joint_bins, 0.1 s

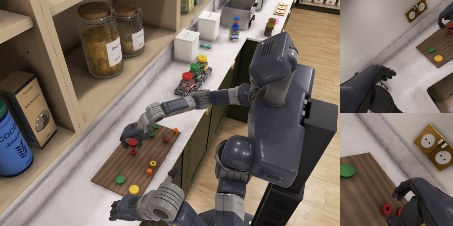R joints 0 63 -63 74 31 -77 42, 558 93 70, 0 0 -100, 94 35 0, 40, tips 15 19 124, 24 74 126, 7 75 125, -9 40 66, -21 39 59. L joints 103 71 -39 110 88 -107 -2, 299 458 259, 0 0 -100, -100 0 0, 96, tips 15 12 123, 21 -106 124, 4 -106 125, -13 -107 122, -28 -104 102. Torso joints 625. Base. Camera 37 760 1047, 32 -66 -68, -90 -44 0

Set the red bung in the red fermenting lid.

128 127 128 127 127 129 128 106 128 128 128 128 128 128 128 128 128 128 128 128 128 128 128 128 128 128 128 128 128 128 255 128 128 128 128 128 128 128 128 128 128 128 128 128 128 128 128 128 128 128
